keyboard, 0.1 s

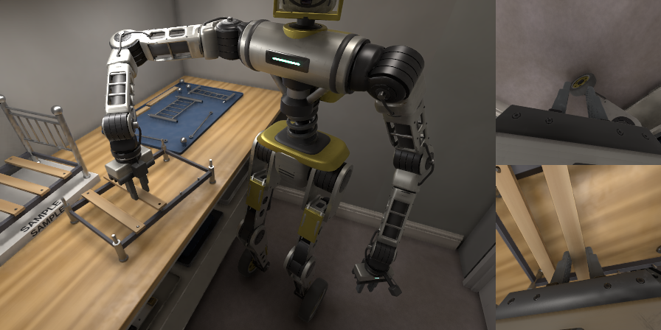R -302 545 576, 0 100 -1, 56 0 83, 28. L 402 918 494, 0 100 0, -99 0 -11, 30. Base. Camera 1430, 0 62 79, 100 0 0

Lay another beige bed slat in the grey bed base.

R> f2 x28
